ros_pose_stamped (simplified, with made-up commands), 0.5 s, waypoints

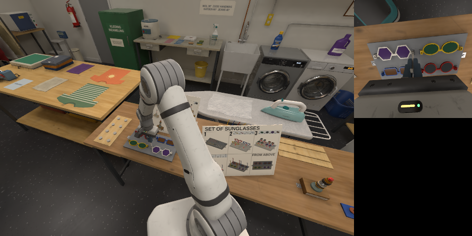R 545 178 945, 0 1 -100, 53 85 1, 3. Base. Head -13 44. Camera 2 131 1637, 70 -16 -69, -22 -97 0
pose: {position: {x: 0.5453, y: 0.1775, z: 0.9455}, orientation: {x: -0.278, y: -0.961, z: -0.004, w: 0.002}}
gripper: {position: 0.0030}
base: {forward: 0.0000, left: 0.0000, turn_left: 0.000}
head: {pan: -0.226, tilt: 0.767}

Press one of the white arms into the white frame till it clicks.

pose: {position: {x: 0.5473, y: 0.1771, z: 0.9435}, orientation: {x: -0.274, y: -0.962, z: -0.001, w: 0.003}}
gripper: {position: 0.0000}
base: {forward: 0.0011, left: 0.0000, turn_left: 0.000}
head: {pan: -0.229, tilt: 0.768}
